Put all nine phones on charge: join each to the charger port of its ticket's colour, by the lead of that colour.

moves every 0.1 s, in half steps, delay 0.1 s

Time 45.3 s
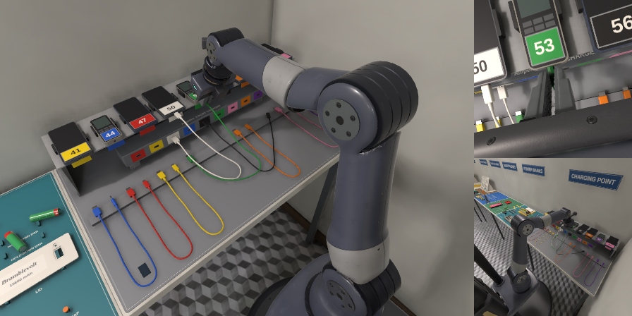C546 R471618414468586539577501563007e539555323

R503498498
hold
hold
R494502509
R487504516
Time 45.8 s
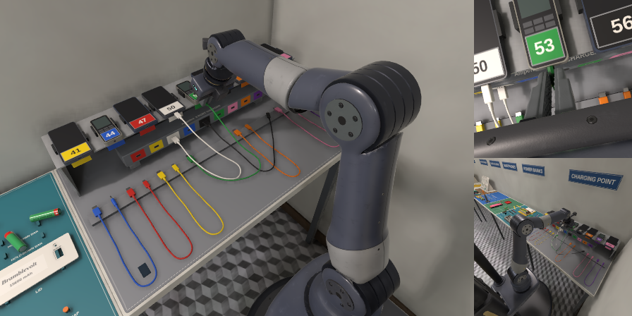C546 R471618414467586539577501563007e539554322

R487504519
R487504516
R496502508
R502500499
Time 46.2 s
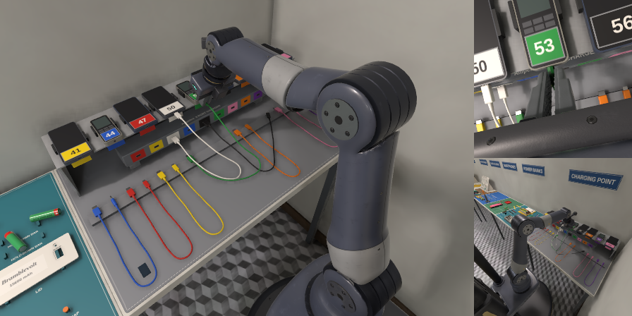C546 R471618414468587538577501563007e538555324

R505498497
hold
R503498498
hold
R503498498500500500510
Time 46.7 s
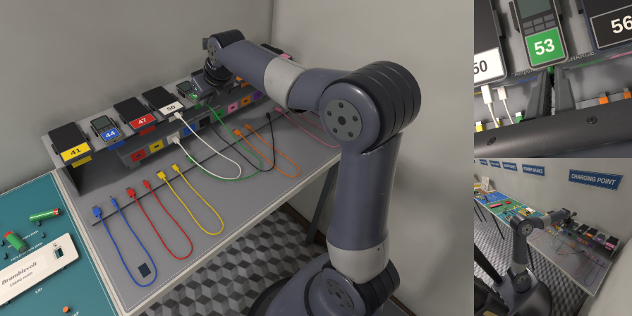C546 R471618414467586539577501563007e539554322

R503498498500500500508
hold
hold
R500498497
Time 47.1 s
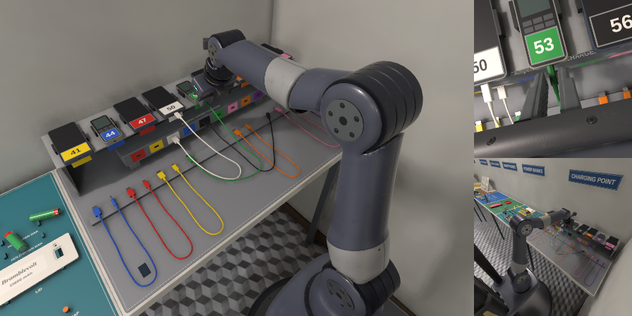C546 R472618414467586539577501563015e540554322

R503484490
R505474479500500500509
R499478461500496500500
R491492445500492500500
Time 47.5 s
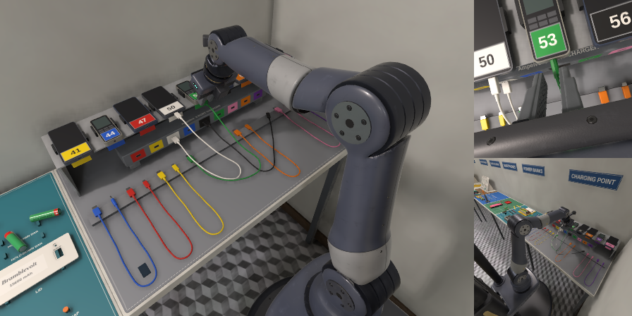C546 R472615412467586539577501563018e541554320

R481506428500488500500
R477516416500488500500
R475522410500488500500
R476524411498486501500
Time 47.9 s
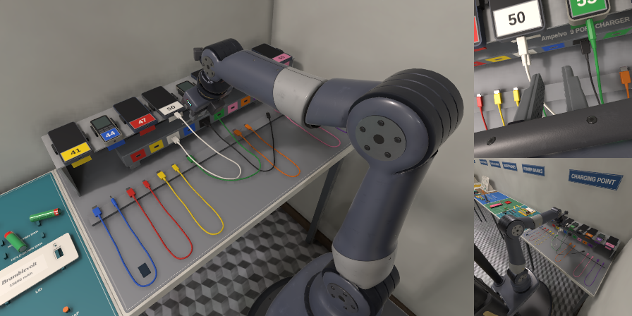C546 R468616396464586537572500569024e545551311

R478524417498486501500
R481520428500488500500
R485516444500488500500
R488512459498488501500
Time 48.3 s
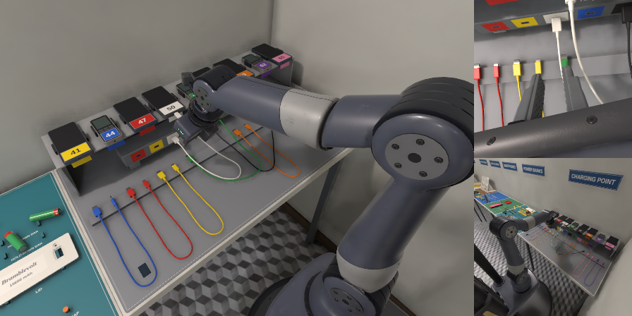C546 R463621377460586533564500576024e549550304

R494506477498492501500
hold
hold
hold
R496518505500504500500
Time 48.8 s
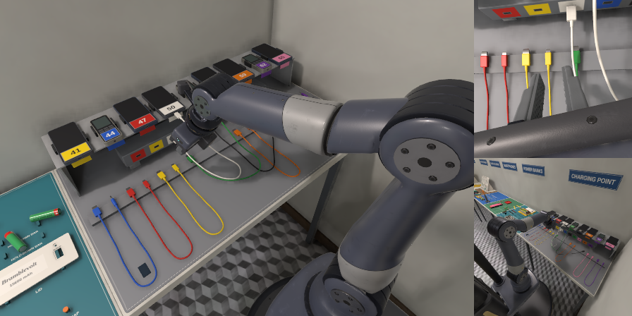C546 R462623373459586531561501579024e551550303

R491536511500510500500
R486552518500514500500
R484558516500514500500
R484558516499512498500
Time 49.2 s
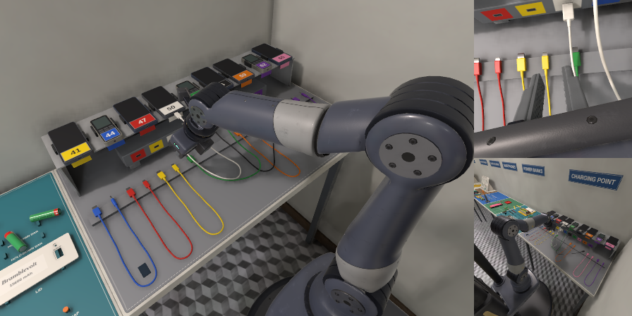C546 R460630375461586533566501575024e547551306

R488550514500512500500
R492538513500514500500
R495528511500512500500
R510514517500506500500
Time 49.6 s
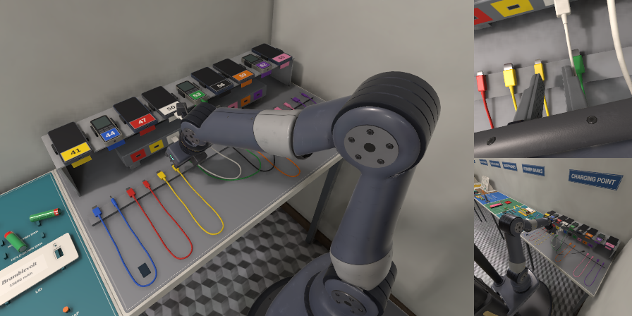C546 R457640377464586536572501569024e539552311

R526504523
R532500524
R525498519
R515498511
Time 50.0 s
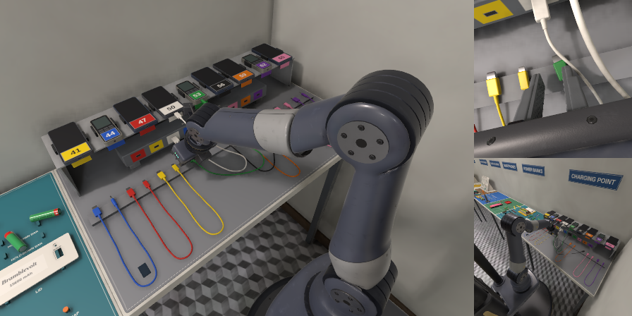C546 R461643382466586538575501566024e539552313

hold
hold
hold
R498500504502488499500
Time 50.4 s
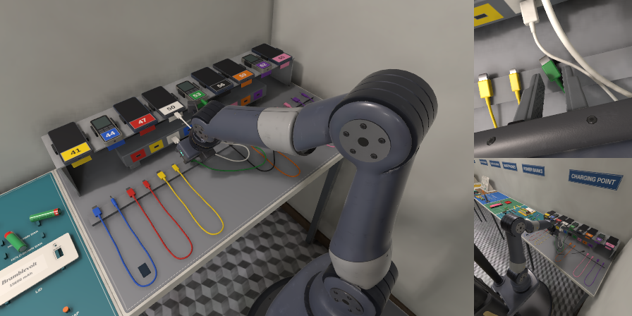C546 R462643384466586538575501566024e540552313

R495502506503476500500
R496504505501472502500
R497506502500472500500
R498506501500470500500
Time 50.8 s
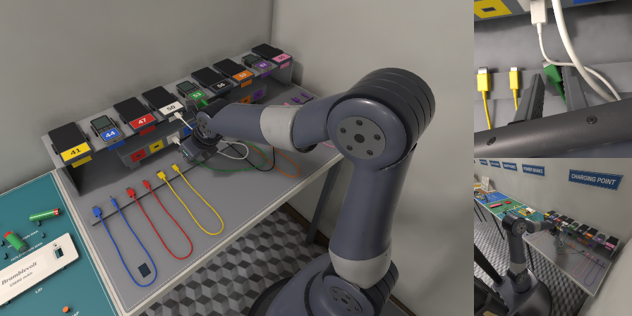C546 R461644385460586532563500578024e540553314

R500506500500472500500
R500506500500484500500
R500506500
hold
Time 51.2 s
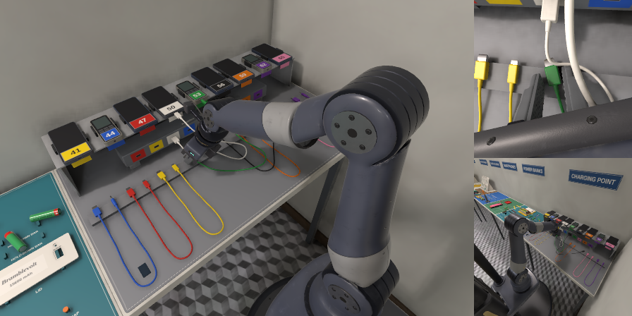C546 R461646385455586525549500587024e539553316

R502500499
R502500499500500500476
hold
hold
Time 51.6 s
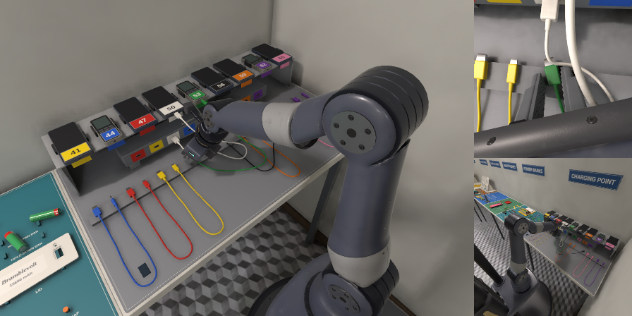C546 R461646385455586525550500587017e539553316

hold
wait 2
R499482496
R494466487
R484464474
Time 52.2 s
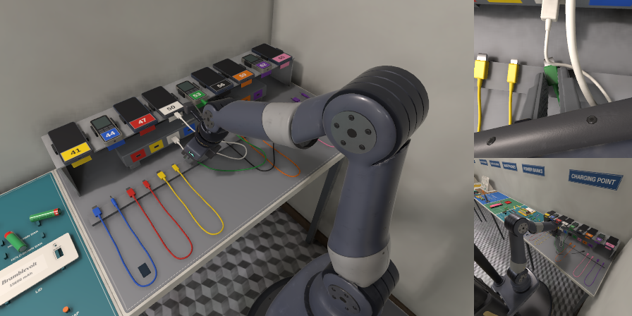C546 R461645384455586525550500587015e539553316

R479470466500502503500
R487464468500506503500
R504454475500508500500
R526440484500510500500
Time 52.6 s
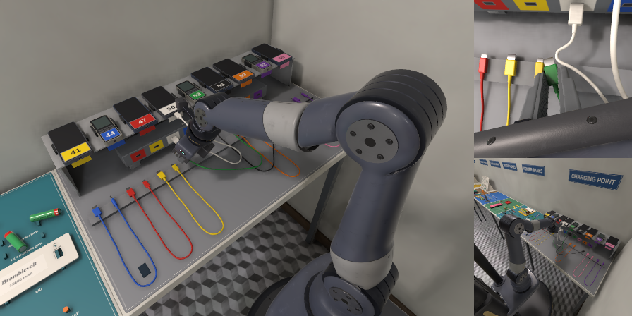C546 R458637378455586526552501586015e542552311

R543434494500510500500
R551438506499512498500
R553452519499512498500
R559470539500512500500
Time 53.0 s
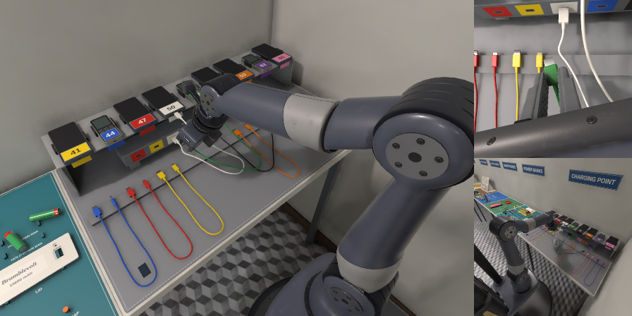C546 R464625376457585529557500582015e550550304

R567484553500510500500
R572488564502510499500
R569490566502512499500
R561496562500512497500
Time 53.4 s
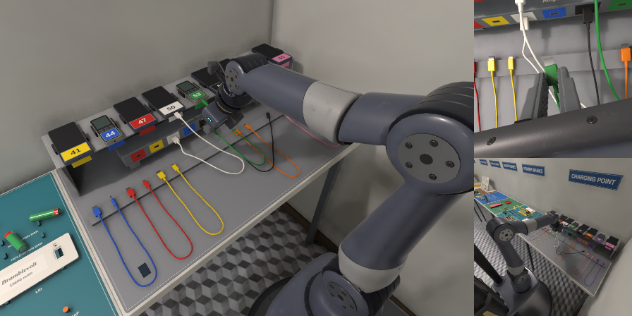C546 R479619388460586533565501576015e553550302

R548504557499510498500
R530520557500510500500
R513534557502512499500
R497552558502512499500
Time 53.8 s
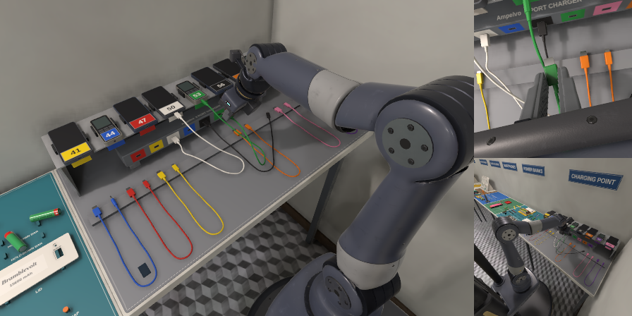C546 R489619399463586535570501571015e551550307

R487564561500510500500
R484562558500510500500
R486548546501510502500
R485530535
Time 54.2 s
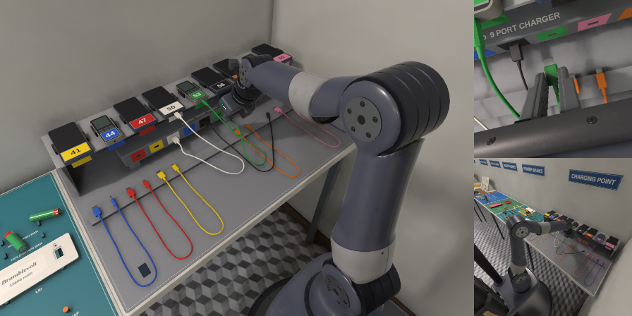C546 R488633414467586538576500565015e544553320

R487516526
R492506513
hold
hold
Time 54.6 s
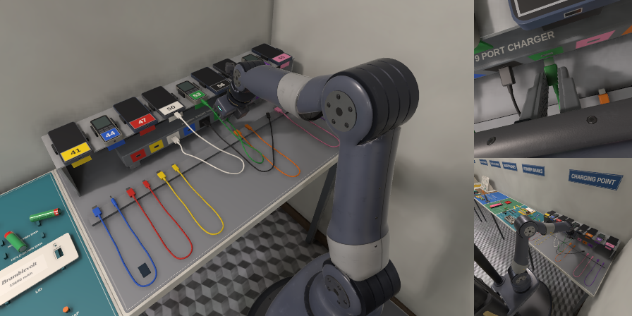C546 R485638420468586540578500563015e541555327

R502498499
hold
R500498503
R498498504
R496498505
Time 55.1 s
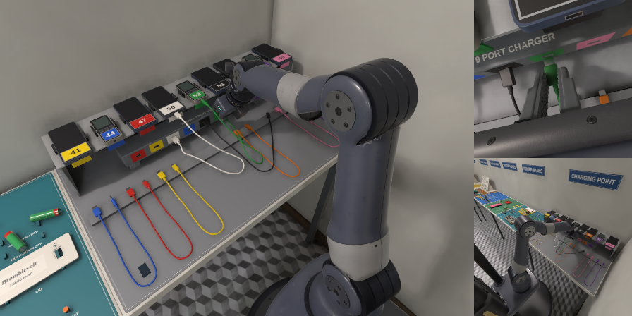C546 R485638420468586540578500563015e541556327

R493498507
R489502515
R483502522
R487502519
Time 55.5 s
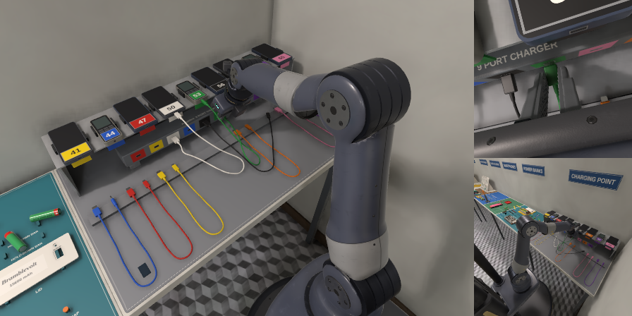C546 R483638422468586539578500563015e540556329

R491502511
R498500504
R503498498
R504498495
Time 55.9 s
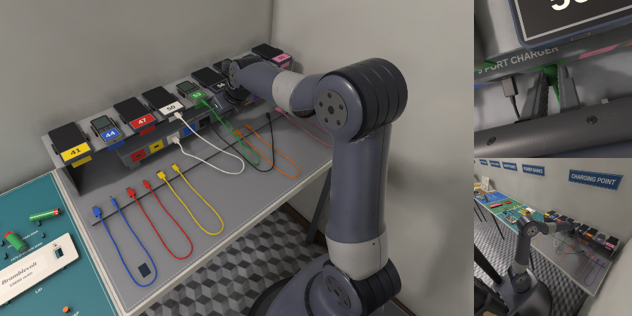C546 R483638423468586539578500563015e539557330

R504498495
hold
hold
R504498495500500500510
R504498495500500500509
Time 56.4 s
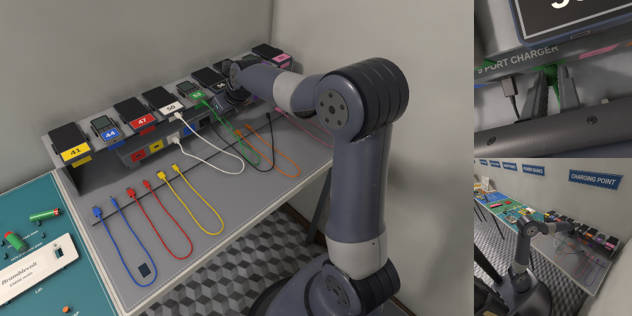C546 R483638423468586540578500563015e540556329

hold
hold
R505492497
R510480490
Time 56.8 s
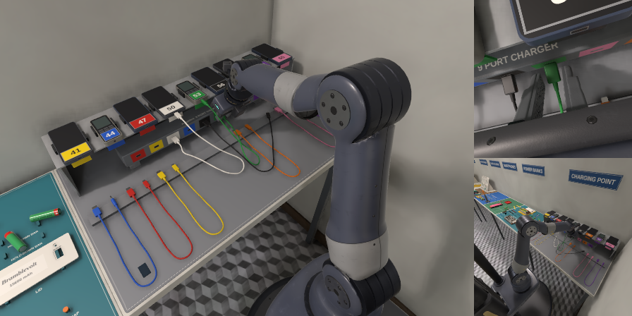C546 R483638422468586540578500563024e540556328

R522478482
R536486475
R547494469
R551500464
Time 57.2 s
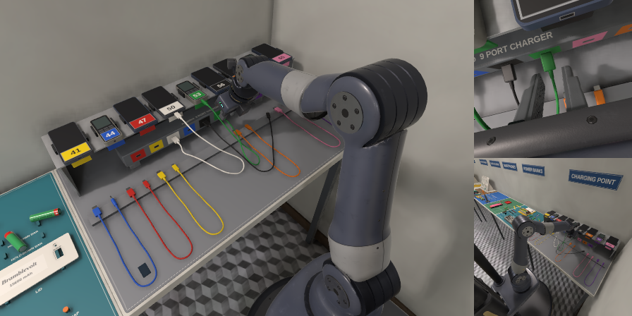C546 R486634419468586540578500563024e543554324

R547502467
R539502475
R526502484
R511502492
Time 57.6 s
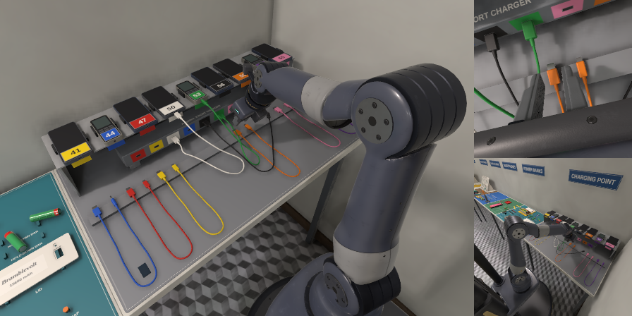C546 R497634412467586540578500563024e548552316

hold
hold
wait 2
R498516504
R496534508
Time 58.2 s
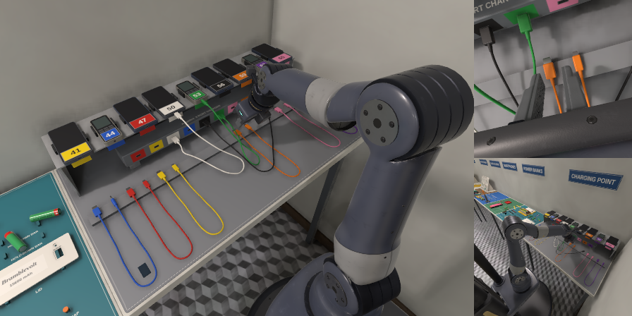C546 R499635411468586540578500563024e549552315

R491538504
R487532499
R487526499
R490520500
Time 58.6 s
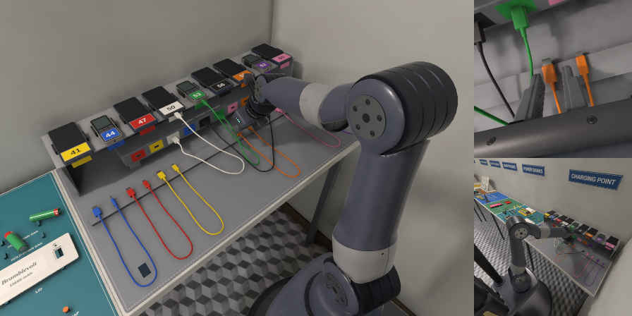C546 R497642412468586540578500563024e547553319

R496516501
R500508500
R500504500
hold
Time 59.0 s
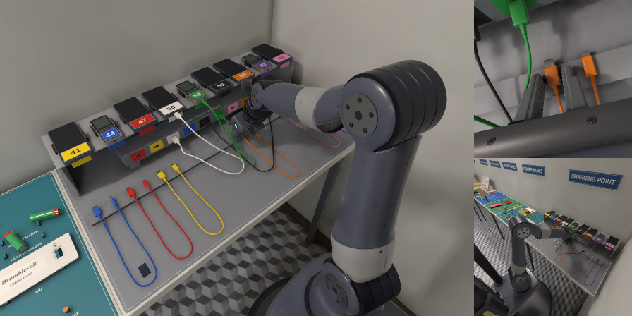C546 R495646412468586540578500563024e546553321

hold
R502500499498498501476
hold
hold
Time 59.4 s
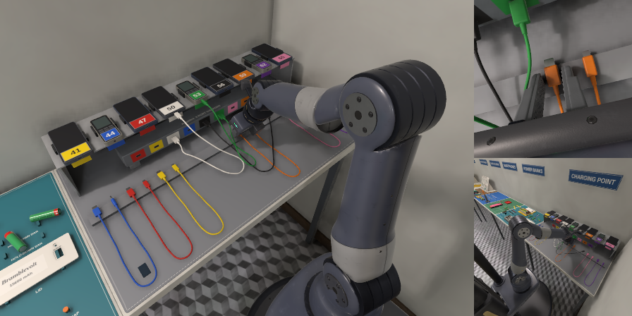C546 R495646412467586539577501563023e546553321

hold
hold
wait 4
R503482498
R507466500
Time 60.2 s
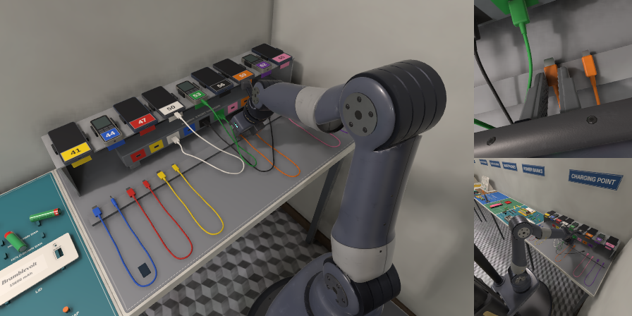C546 R495646412467586539577501564015e546553321

R517464507
R524474520
R528484539
R532490559
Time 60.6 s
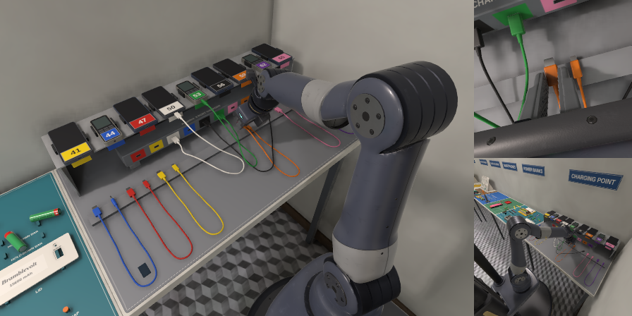C546 R499640414467586539577501564015e547553319

R534492572
R532492573502502499500
R526494565
R518496553
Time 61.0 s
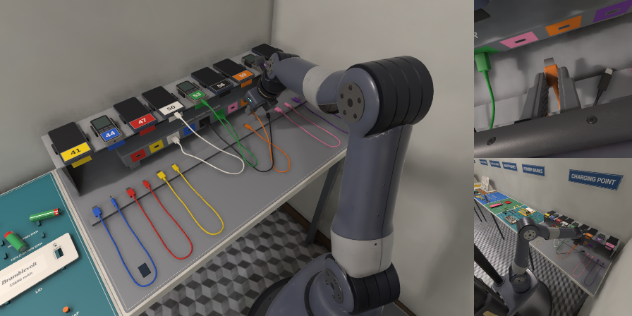C546 R506638430467586539578501563015e547556329

R505500538
R494502526
R494500512
R498500501
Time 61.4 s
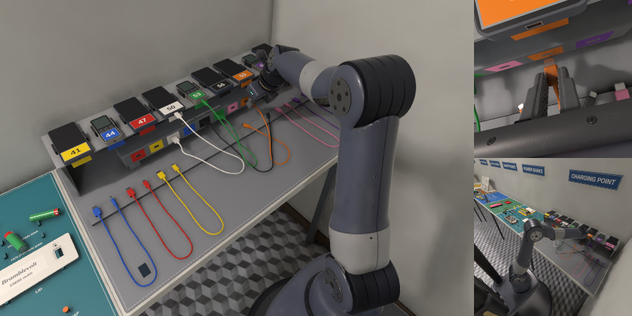C546 R507638438467586539578501563015e546559337

hold
hold
hold
R498498501500498500500
R495498503
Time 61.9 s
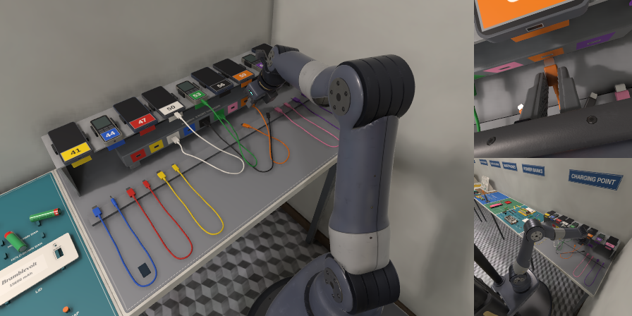C546 R506638438467586539578500563015e546559337

R496500505
R496498508501500502500
R489500515
R482502523
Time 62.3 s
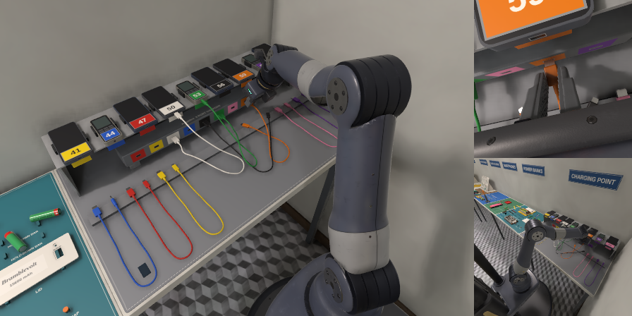C546 R505638439467586539577501564015e546559338

R485502520
R489502513
R496500505
R503500498
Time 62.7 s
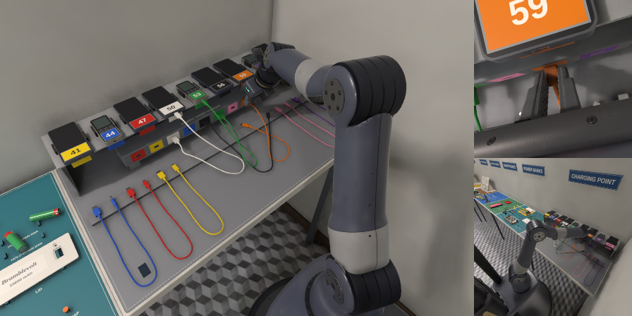C546 R504638440467586538577501564015e545561340

R504498495
hold
R502498496
hold
R502498496500500500510
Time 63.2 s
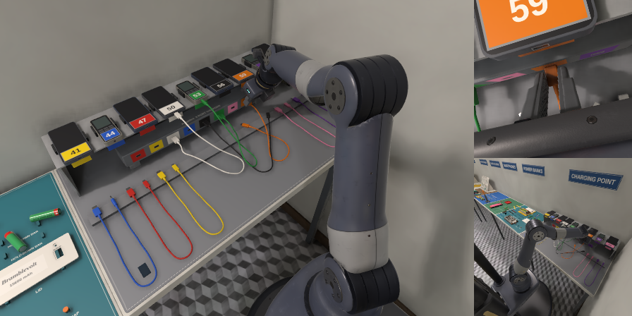C546 R504638440467585540577501564015e545560339

R502498496500500500508
hold
hold
R502498499
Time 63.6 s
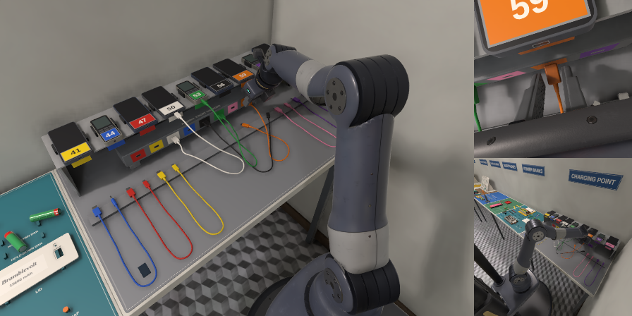C546 R504638440467585540577501564023e545560339

R504488495
R506478488500498500497
R505480477500486500500
R502490464500474500500
